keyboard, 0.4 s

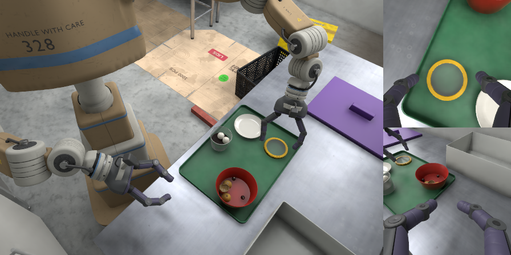R -57 599 238, 86 51 -8, -10 0 -100, 29, tips 0 -23 146, 0 23 147. L 282 685 426, -16 86 -49, -95 0 30, 86, tips 0 52 146, 0 -51 146. Base. Camera 734, 1 82 57, 100 -1 0

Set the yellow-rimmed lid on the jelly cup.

L> a1 f27 w1 i1 q1 x7 thumb 0 -7 0 index 0 6 0
